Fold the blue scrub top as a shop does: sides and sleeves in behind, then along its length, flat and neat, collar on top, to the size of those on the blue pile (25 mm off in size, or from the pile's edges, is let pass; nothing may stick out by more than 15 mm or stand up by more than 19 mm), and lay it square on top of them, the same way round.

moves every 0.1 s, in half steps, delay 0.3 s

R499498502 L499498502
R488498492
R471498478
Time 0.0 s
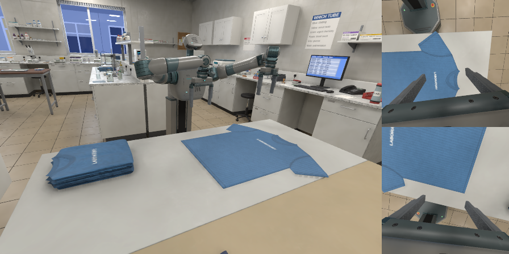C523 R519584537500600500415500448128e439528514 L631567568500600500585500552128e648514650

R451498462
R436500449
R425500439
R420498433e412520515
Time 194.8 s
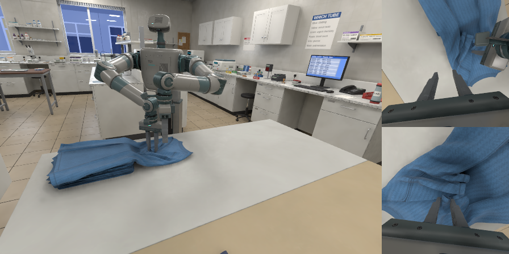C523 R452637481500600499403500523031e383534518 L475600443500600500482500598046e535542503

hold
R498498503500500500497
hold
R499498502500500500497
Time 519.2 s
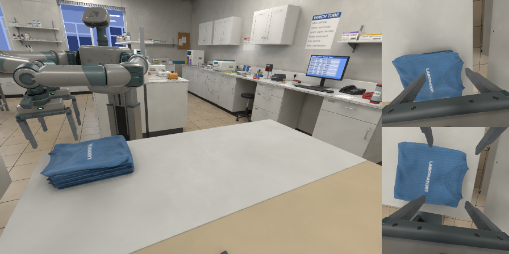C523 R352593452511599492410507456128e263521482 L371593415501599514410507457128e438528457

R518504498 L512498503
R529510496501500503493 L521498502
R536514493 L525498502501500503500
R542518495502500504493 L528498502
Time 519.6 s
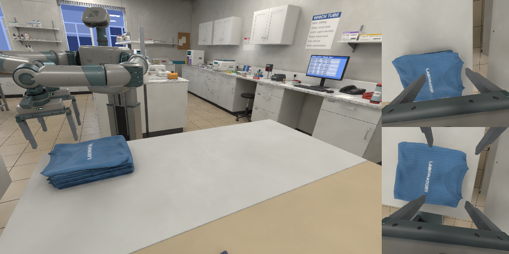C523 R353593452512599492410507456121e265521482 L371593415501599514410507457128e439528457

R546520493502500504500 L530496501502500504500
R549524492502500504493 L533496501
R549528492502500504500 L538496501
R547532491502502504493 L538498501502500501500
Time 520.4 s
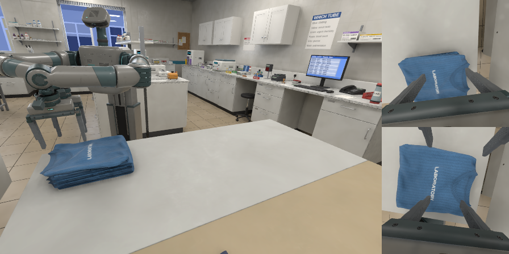C523 R367601449507600495410504457095e283526477 L381593414499599515410505457128e448529459

R533540494499500504500 L534496504502500501500
R529540496501500503493 L530496501502500501500
R525538495501500503500 L528498502
R519532496501500503493 L523498501501500503500
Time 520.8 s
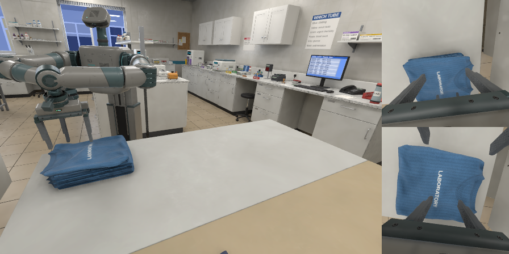C523 R374608447504600496410502457081e292530476 L387593414497599516410504457128e453529461

R517526497501500503500 L519498504
R510516500501500503493 L512498503
R504508501
R499502502500500500493
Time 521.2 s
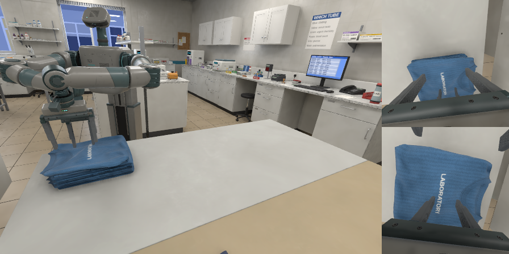C523 R378614446502600497410500457067e298533476 L392593414496599517410504457128e457529462

hold
R496498502498500499493
hold
R501496503498500499493
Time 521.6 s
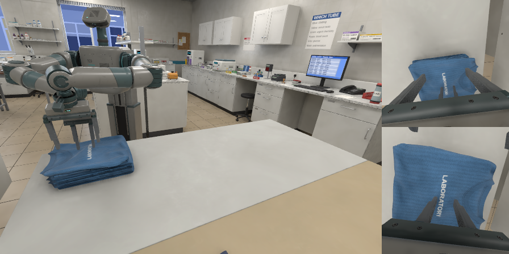C523 R379616446501600497410500457053e299534476 L393593414495598517410503457128e457529462

hold
R499498502500500500493
R498502503
R498506503500500500493
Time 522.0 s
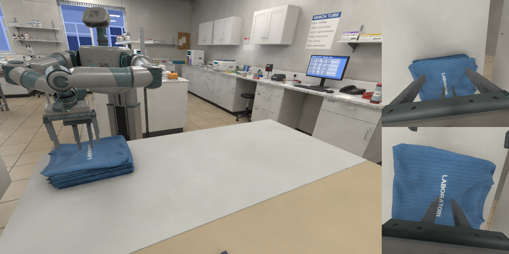C523 R379616446502600497410500457039e299534476 L393593414495598517410503457128e457530462

R498510503
R499512502500500500493
R499512502
R499512502500500500496
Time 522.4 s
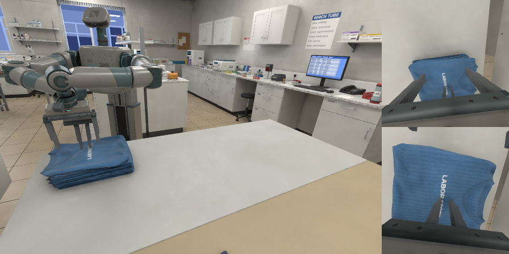C523 R379616446501600497410500457025e299534476 L393593414495598517410503457128e457530462

R498514503
R498514503
R498514503
R499512502
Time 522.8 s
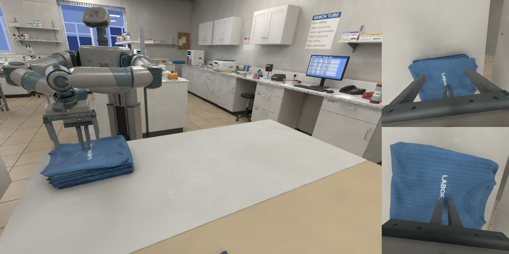C523 R379619446501600497410500457014e299536476 L393593414495598517410503457128e457529462

R501512503
R501512503
R499514502
R499514502
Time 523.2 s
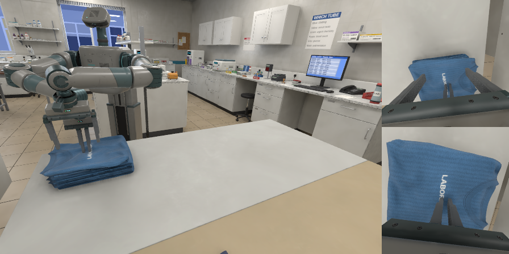C523 R379621446501600497410500457014e300537476 L393593414495598517410503457128e457529462

R499514502
R499514502
R498514503 L499498502
R499498502
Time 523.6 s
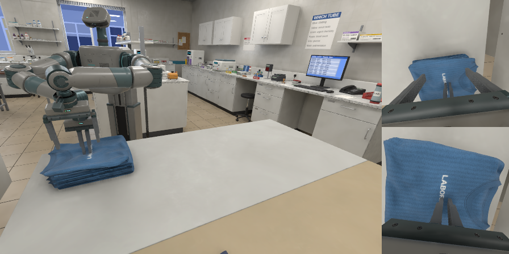C523 R379623446501600497410500457014e300539477 L393593414495598517410503457128e457529462

hold
hold
hold
hold
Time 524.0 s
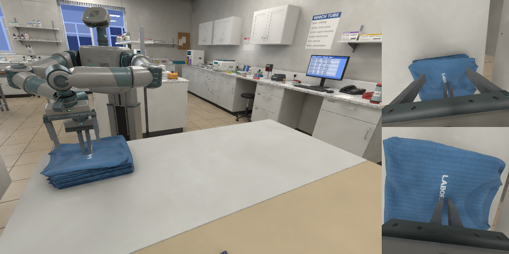C523 R379623446501600497410500457014e300539477 L393593414495598517410503457128e457530462

hold
hold
R496488502
R496474502
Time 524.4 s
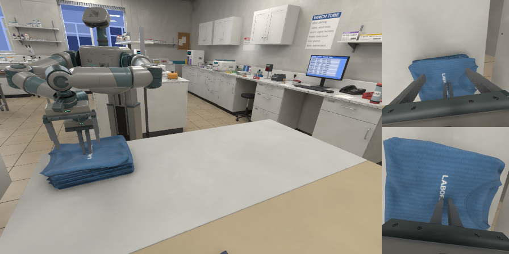C523 R379623446501600497410500457014e300539477 L393593414495598517410503457128e457530462

R495458504
R497448505
R496442507499500497500
R493440510
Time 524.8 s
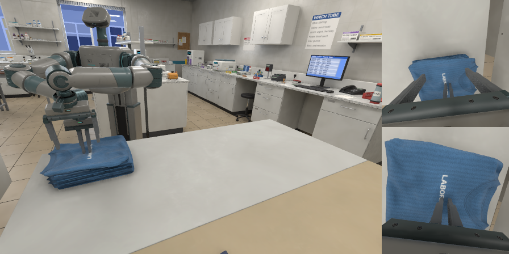C523 R379621446501600497410500457014e299537476 L393593414495598517410503457128e457530462

R491438513498500496500
R489436519496500495500
R484438528496500495500
R480440533496500495500
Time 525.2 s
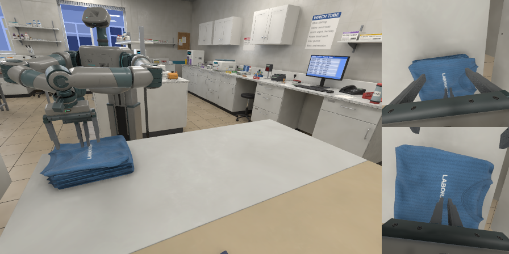C523 R378611447503600496410501457014e297531476 L393593414495598517410503457128e457529462

R479446539496500495500
R476450542496500495500
R475456544496500495500
R475462544
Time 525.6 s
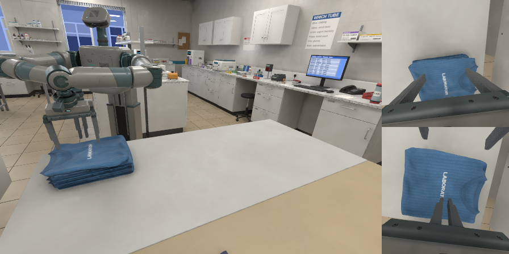C523 R376602451506600493410502457014e290525476 L393593414495598517410503457128e457529462

R477468540497500498500
R481476535
R486486524498502499500
hold
